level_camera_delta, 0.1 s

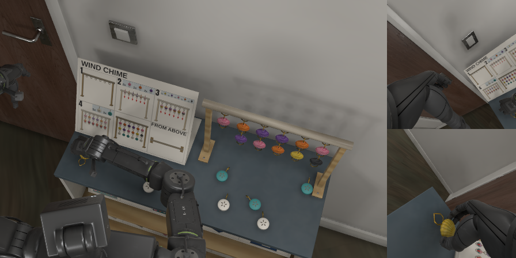R -373 1651 725, 7 97 23, -95 -1 32, 34, tips 13 16 104, 20 63 105, 4 63 105, -9 33 50, -18 33 45. L -469 1218 726, 0 100 0, -15 0 -99, 81, tips 13 10 103, 18 -89 104, 3 -90 105, -11 -90 102, -24 -88 86. Base. Camera 2455, 0 90 44, 100 0 0

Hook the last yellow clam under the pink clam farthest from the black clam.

R562473500521499493485t500515497i499492499m500493498r500501498l500501498 L501500500500500500500 B500500500
